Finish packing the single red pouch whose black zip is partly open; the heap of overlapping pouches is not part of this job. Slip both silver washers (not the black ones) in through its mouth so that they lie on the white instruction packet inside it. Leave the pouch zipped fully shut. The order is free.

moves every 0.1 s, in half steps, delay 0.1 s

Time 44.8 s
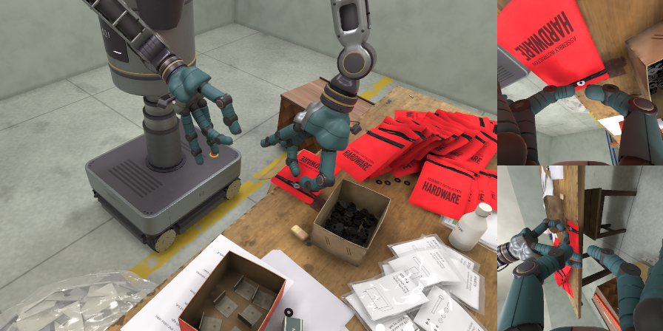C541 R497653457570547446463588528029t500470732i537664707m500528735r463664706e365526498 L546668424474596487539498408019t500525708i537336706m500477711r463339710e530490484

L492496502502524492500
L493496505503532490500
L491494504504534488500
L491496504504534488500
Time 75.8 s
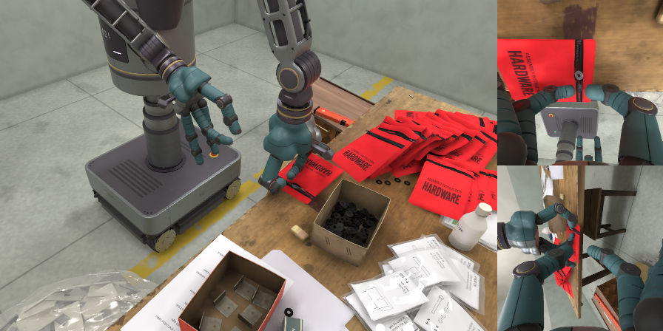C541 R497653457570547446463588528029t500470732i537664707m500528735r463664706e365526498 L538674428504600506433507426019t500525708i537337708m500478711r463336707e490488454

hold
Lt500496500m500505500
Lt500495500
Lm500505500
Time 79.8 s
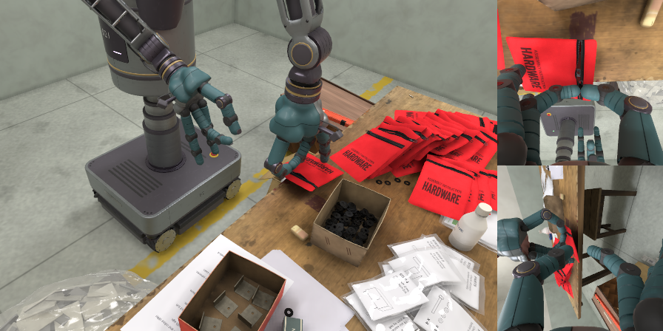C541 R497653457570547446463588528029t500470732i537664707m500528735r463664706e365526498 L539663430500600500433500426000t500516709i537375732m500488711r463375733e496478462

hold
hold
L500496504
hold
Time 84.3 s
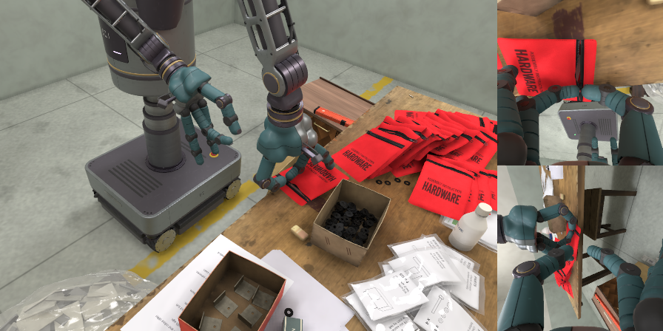C541 R497653457570547446463588528029t500470732i537664707m500528735r463664706e365526498 L538673429514598511422517440009t500521708i537357723m500484710r463357722e480489449

Li500487489r500489491
Lm500498500r500494495
hold
hold
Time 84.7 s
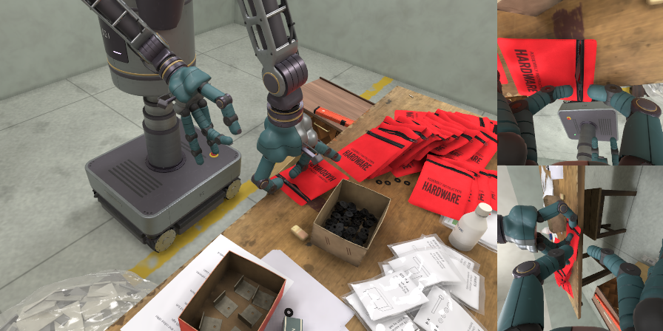C541 R497653457570547446463588528029t500470731i537664707m500528735r463664706e365526498 L538673429514598511422517440028t500530708i537337708m500473710r463337707e480489449

hold
hold
hold
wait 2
L501486503
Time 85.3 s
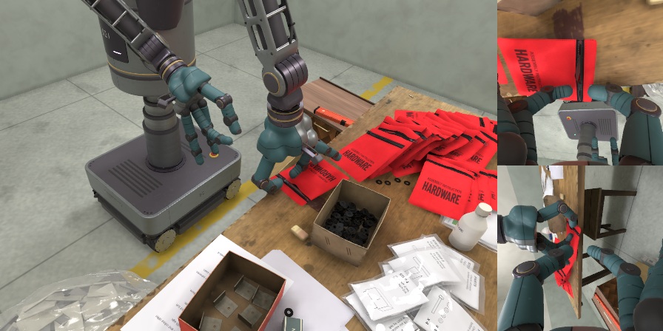C541 R497653457570547446463588528029t500470732i537664707m500528735r463664706e365526498 L538673429513598511422517440030t500530708i537336707m500473710r463336707e480489449

L501470503
L507458504496504498500
L518456505493512496500
L532454508488520496500
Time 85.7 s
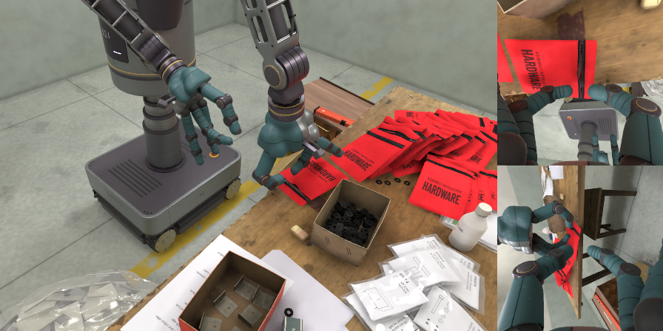C541 R497653457570547446463588528029t500470732i537664707m500528735r463664706e365526498 L539668428514598509421517441030t500530708i537336707m500473710r463336707e480485451

L545448508485524494500
L553444510482528495500
L552444509480528494500
L548450508482524495500
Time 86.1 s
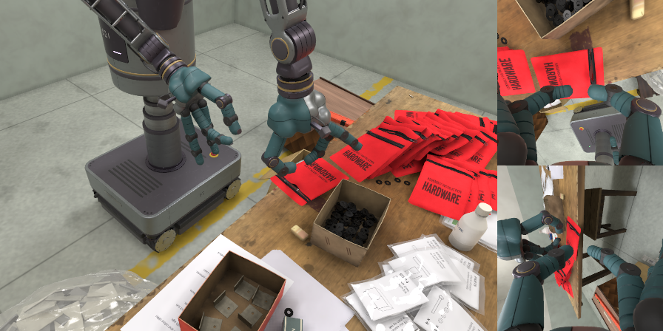C541 R497653457570547446463588528029t500470732i537664707m500528735r463664706e365526498 L548658429520598496412516455030t500530708i537336706m500473710r463336707e489473462

L539462503486520497500
L536472501488518498500
L539474496492520498500
L546476491500526500500e543506530
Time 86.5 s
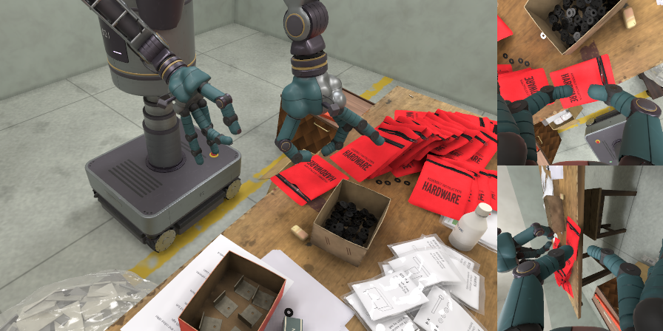C541 R497653457570547446463588528029t500470732i537664707m500528735r463664706e365526498 L557650429522596482406516470030t500530708i537336706m500473710r463336707e504465477

L550480486508530502500e532516513
L553488481511532501500e532526504
L556492480512532499500
L554492479510532498500
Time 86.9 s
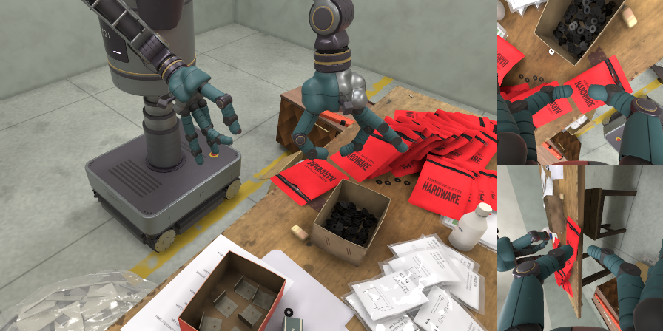C541 R497653457570547446463588528029t500470732i537664707m500528735r463664706e365526498 L568646425518597481402517493030t500530708i537336706m500473710r463336707e511466482

L552492478509532500500
L553492476510530498500
L553496474509530500500
L555500468508530502500
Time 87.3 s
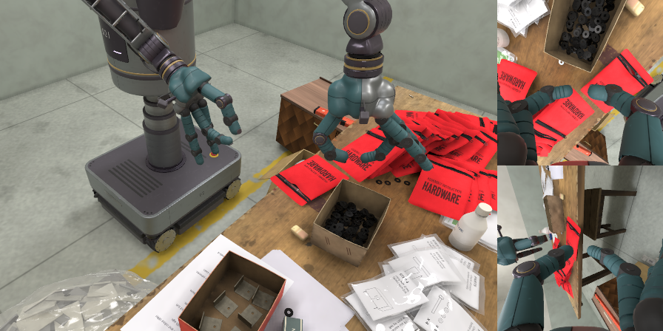C541 R497653457570547446463588528029t500470732i537664707m500528735r463664706e365526498 L580646420513598486403515520030t500530708i537336706m500473710r463336707e517473482

L561504467505528507500
L558508463503524511500
L555512466502520513500
L541510470501514512500
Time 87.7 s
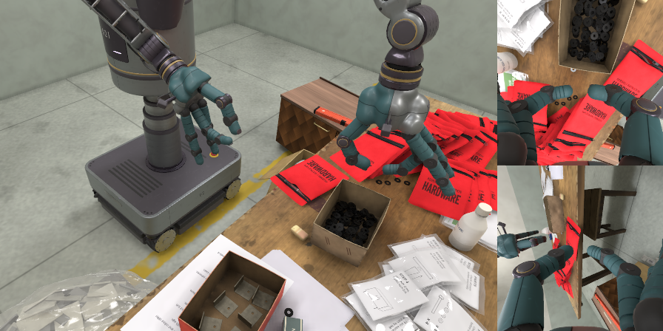C541 R497653457570547446463588529029t500470732i537664707m500528735r463664706e365526498 L592647412503600491409507542030t500530708i537336706m500473710r463336707e527489481

L529506479499510506500
L514502491
L501498498
hold
